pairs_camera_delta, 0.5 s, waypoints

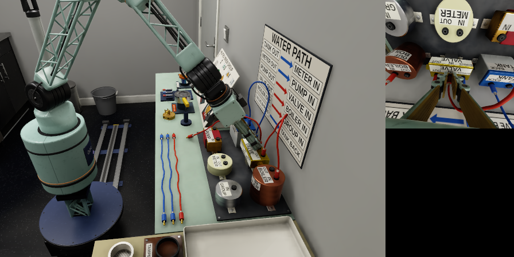R 233 53 990, 59 64 49, -8 -56 83, 13. Camera 701, 0 -84 -55

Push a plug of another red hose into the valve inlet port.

position x=+1 y=+1 z=+0 rotation rx=+0.3 ry=-0.4 rz=+0.5 grip=-13
